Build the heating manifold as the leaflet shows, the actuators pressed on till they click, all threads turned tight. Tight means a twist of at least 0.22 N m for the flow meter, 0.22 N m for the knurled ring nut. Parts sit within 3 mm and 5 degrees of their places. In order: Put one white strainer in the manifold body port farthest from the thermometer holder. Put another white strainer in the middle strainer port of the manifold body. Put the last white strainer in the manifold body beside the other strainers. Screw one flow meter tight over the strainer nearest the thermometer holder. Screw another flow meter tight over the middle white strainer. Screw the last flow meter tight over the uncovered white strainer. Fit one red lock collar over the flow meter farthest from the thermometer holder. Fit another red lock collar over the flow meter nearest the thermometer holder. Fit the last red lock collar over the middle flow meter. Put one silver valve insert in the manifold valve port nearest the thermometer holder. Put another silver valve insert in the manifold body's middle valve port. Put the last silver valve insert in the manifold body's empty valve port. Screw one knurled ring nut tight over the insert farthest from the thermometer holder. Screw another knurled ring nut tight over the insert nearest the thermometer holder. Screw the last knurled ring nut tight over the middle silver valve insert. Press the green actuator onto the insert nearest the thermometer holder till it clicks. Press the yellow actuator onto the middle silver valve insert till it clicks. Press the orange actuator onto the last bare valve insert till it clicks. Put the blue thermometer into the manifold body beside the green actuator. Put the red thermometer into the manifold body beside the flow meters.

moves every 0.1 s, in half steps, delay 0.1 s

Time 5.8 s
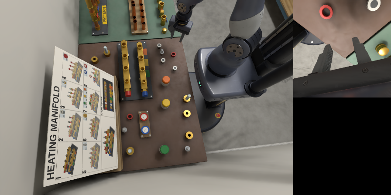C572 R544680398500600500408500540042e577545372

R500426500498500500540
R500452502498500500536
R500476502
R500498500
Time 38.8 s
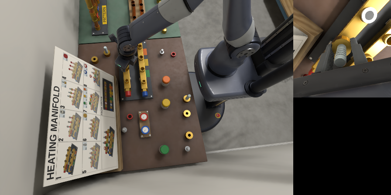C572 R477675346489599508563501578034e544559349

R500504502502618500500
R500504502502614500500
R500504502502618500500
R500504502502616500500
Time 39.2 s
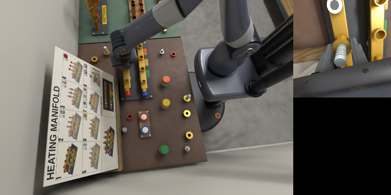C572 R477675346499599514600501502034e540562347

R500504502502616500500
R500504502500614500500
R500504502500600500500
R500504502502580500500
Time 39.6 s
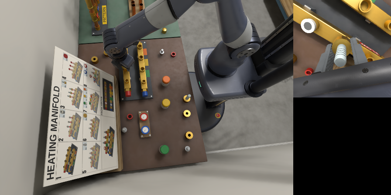C572 R477676346509599510571500429034e537565348

R500504502500546500500
R500504502500518500500
hold
hold
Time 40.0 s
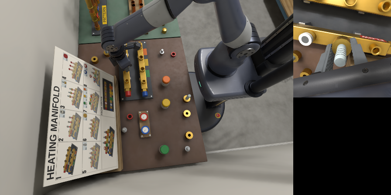C572 R477676346511599507555500416034e536565349

R500504502500500500510
hold
hold
R502498500
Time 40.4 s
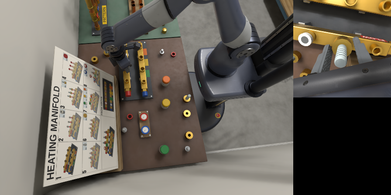C572 R476676346511599507555500416044e536566349

R502498500498492502500
R502500500494472508500
R502500500489456513500
R502498500487450513500
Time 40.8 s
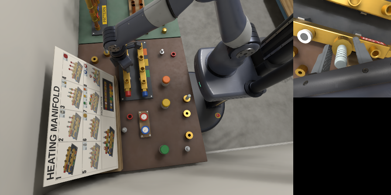C572 R477676346505600505569500428044e538564350

R502498502487438511500
R502498500492418504500
R502498502498402500500
R500498500500394500500
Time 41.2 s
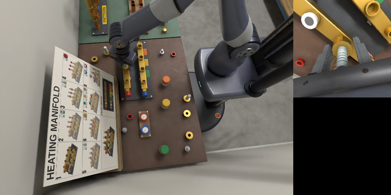C572 R477676346500600500597500477044e540562351

R500500502498392500500
R502498500498396500500
R502498500500396500500
R502498500500394500500
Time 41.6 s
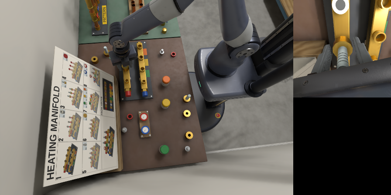C572 R477676346500600500584500554044e540562351

R502500502500394500500
R502498502500394500500
R502498502500394500500
R502498500500394500500
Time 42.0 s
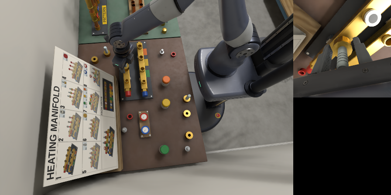C572 R477676346499600500521500598044e540562351

R500498500500396498500
R500498500500396498500
R502500502498392500500
R502500502498392500500
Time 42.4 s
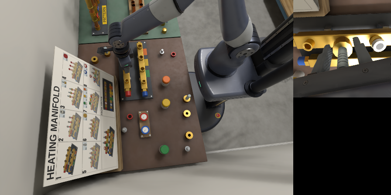C572 R477676346500600500446500584044e540562351

R502498502500396500500
R502498500500396500500
R502498500500392500500
R502498500500394500500
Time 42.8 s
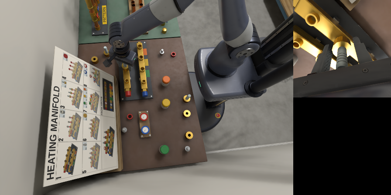C572 R477676346500600500402500520044e540562351

R500498502500396500500
R500498502498396500500
R502498502498414500482
R502498500500456500500
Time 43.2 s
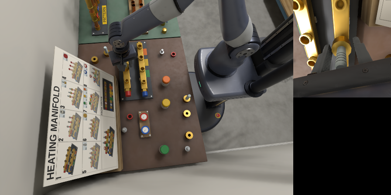C572 R477676346500600500413500450044e540562351

hold
R502500500500498500500
hold
hold
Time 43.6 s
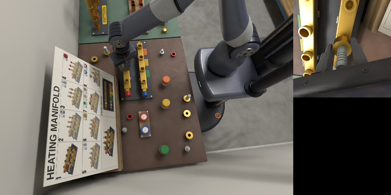C572 R477676346500600500417500445034e540562351

R500500500500522502491
R500500500500568502500
R500500500500602502500
R500500500500614502500
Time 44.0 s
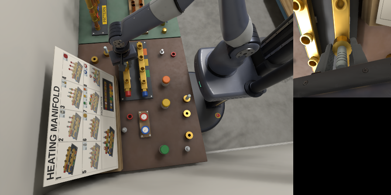C572 R477676346500600500401500484034e540562351

R500500500500614502500
R500500500502614502500
R500500500502616500500
R500500500502616500500
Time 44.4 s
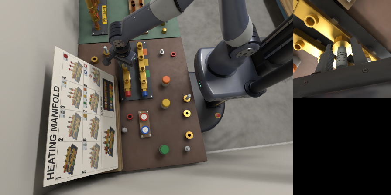C572 R477676346500600500423500564034e540562351

R500500500502614502500
R500500500502614502500
R500500500502614500500
R500500500502616500500
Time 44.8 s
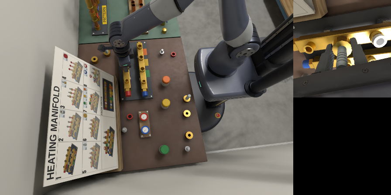C572 R477676346500600499498501600034e540562351

R500500500502614500500
R500500500502614500500
R500500500502614500500
R500500500502614500500
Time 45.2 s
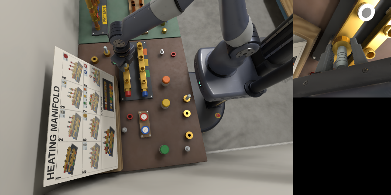C572 R477676346499600499574501567034e540562351

R500500500502612500500
R500500500502614498500
R500500500502616498500
R500500500502612498500
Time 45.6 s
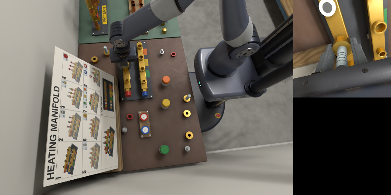C572 R477676346499600499599501489034e540562351

R500500500502614498500
R500500500502614498500
R500500500500606498500
R500500500500588500500
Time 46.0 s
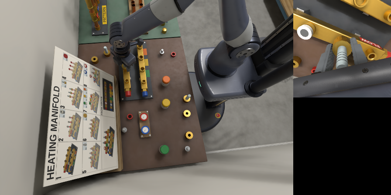C572 R477676346500600500560500420034e540562351

R500500500500562500500
R500500500500530500500
hold
hold
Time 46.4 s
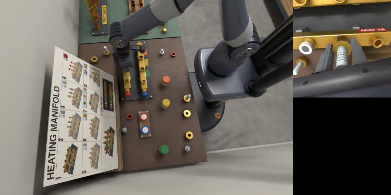C572 R477676346500600500534500406034e540562351

R500500500500498500510
hold
hold
hold
